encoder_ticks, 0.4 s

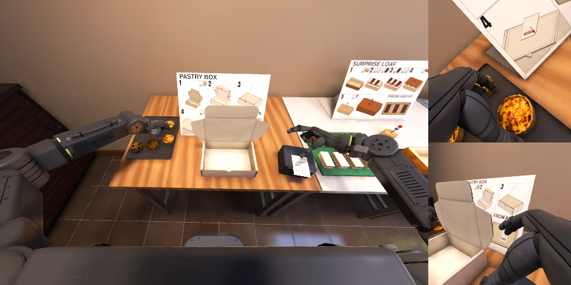R joints -11 59 12 104 121 -55 -15, 442 -301 169, -4 78 -62, 93 25 26, 81, tips 13 -11 103, 20 89 104, 5 90 105, -8 34 56, -18 33 50. L joints 65 54 -85 88 67 -37 27, 584 240 44, -4 -14 -99, -96 28 0, 49, tips 13 3 105, 13 -82 105, 5 -36 62, -8 -34 56, -18 -32 50. Torso joints 744. Base. Head 0 53. Camera 128 -1 586, 61 0 -80, 0 -100 0
1919,2724,2181,3235,3426,1427,1875,81,13,-11,103,20,89,104,5,90,105,-8,34,56,-18,33,50,2790,2666,1083,3055,2810,1623,2360,49,13,3,105,13,-82,105,5,-36,62,-8,-34,56,-18,-32,50,744,0,0,2048,2048,2647

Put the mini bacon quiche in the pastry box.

1919,2724,2182,3236,3427,1427,1875,81,13,-10,103,20,89,104,6,90,105,-8,33,56,-18,33,50,2765,2647,1080,3026,2789,1649,2364,49,13,3,105,13,-82,105,5,-37,63,-8,-33,56,-18,-32,51,744,0,0,2048,2048,2647
